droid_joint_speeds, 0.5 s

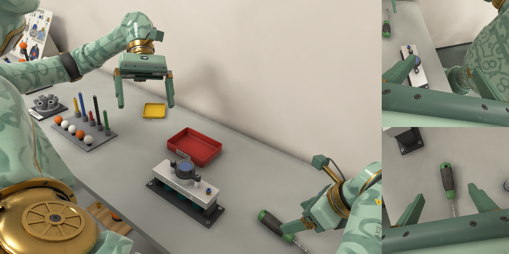R joints 70 52 -50 72 -120 114 -114, 549 -336 97, -2 50 -87, 100 4 0, 85. L joints 82 32 -51 106 -91 102 -62, 390 28 287, -37 -70 -61, -92 35 16, 110. Torso joints 300. Base. Camera 80 -455 614, 57 60 -57, 75 -66 5

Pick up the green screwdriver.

[-0.14, -0.05, 0.03, -0.06, 0.03, -0.18, 0.02, 0.56, 0.00, 0.00, 0.00, 0.00, 0.00, 0.00, 0.00, 0.00, 0.000, 0.000, 0.000, 0.000]
